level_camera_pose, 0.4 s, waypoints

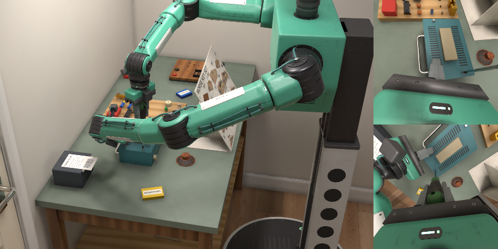R -165 1021 1601, 0 100 0, 63 0 77, 33. L -235 1164 1647, 32 70 63, 89 0 -46, 0. Base. Camera 1245, 0 55 83, 100 0 0
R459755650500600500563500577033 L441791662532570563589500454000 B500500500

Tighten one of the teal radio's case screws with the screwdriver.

R458757650500600501600500493023 L442793662532571562589500454000
